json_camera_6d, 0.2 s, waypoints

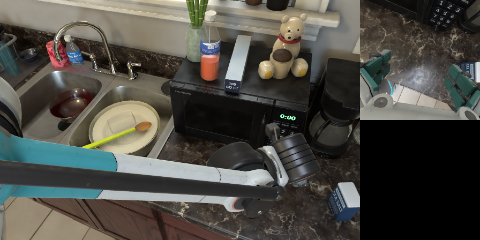R 232 139 715, 15 28 95, 98 11 -18, 120. Camera 1742, -7 -67 -74
{"arm": {"position": [0.232, 0.139, 0.715], "rotation": [0.153, -0.954, 0.259, 0.977, 0.107, -0.184], "gripper": 0.120}}

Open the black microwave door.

{"arm": {"position": [0.246, 0.131, 0.743], "rotation": [0.228, -0.963, 0.141, 0.947, 0.185, -0.261], "gripper": 0.120}}
